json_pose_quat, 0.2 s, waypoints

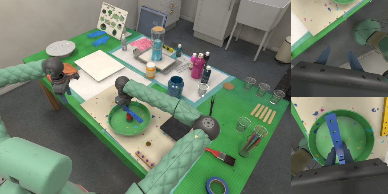R 682 30 144, 0 0 -100, 93 -37 0, 23. L 497 280 317, 0 -1 -100, -92 -39 0, 57. Base. Camera 8 -401 1061, 64 28 -72, 40 -92 0
{"right": {"position": [0.682, 0.030, 0.144], "rotation": [0.001, 0.828, 0.561, 0.003], "gripper": 0.023}, "left": {"position": [0.497, 0.280, 0.317], "rotation": [0.002, 0.834, -0.551, 0.002], "gripper": 0.057}, "base": [0.000, 0.000, 0.000]}

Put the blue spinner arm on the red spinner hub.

{"right": {"position": [0.683, 0.029, 0.140], "rotation": [0.000, 0.828, 0.561, -0.001], "gripper": 0.012}, "left": {"rotation": [0.001, 0.834, -0.551, 0.002]}}
